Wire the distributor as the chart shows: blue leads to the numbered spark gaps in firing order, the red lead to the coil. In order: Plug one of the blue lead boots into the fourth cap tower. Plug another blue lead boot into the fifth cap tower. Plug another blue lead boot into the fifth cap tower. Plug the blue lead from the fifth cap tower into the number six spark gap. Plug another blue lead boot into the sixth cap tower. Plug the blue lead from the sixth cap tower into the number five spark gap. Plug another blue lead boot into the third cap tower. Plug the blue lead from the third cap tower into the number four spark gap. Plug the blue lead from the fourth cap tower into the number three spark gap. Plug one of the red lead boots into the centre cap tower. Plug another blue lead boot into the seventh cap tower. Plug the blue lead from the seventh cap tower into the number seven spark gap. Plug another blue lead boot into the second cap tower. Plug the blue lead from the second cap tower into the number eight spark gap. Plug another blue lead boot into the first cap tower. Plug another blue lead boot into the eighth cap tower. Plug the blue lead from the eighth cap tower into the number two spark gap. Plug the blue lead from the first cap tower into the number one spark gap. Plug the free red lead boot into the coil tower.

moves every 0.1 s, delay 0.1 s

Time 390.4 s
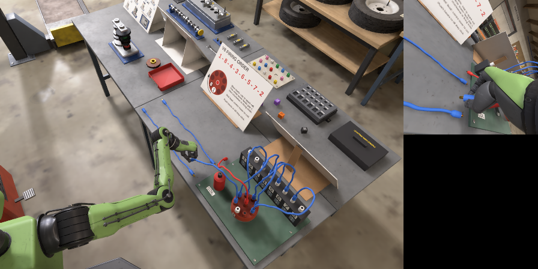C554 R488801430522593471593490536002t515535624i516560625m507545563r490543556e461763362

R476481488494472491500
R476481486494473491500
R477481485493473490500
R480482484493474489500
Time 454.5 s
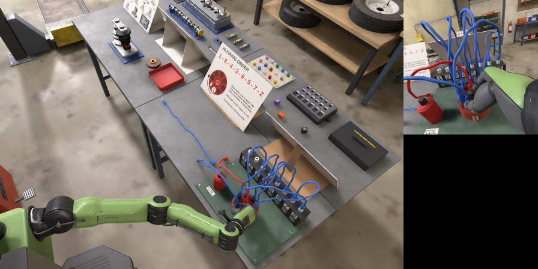C554 R538783364480573565596500529004t515533625i516559625m507545562r489544556e461764352

R500503497t505525490i505477490
R501503497t505529487i505473487
Rt505532485i506470484
Rt505535482i507466481
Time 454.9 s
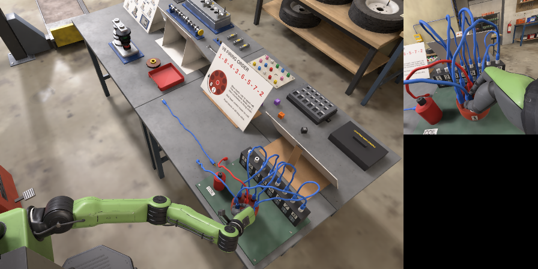C554 R539783363481573565596500528003t516534624i516559625m507545562r489544556e461764352

Rt505538480i508463478
Rt505540478i508461476
hold
hold
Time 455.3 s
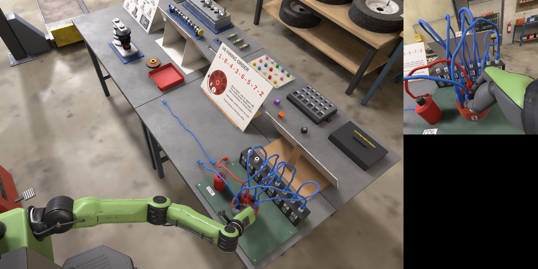C554 R539784363481573565596500528002t516535624i516559625m507545562r489544556e461764352

hold
hold
hold
hold
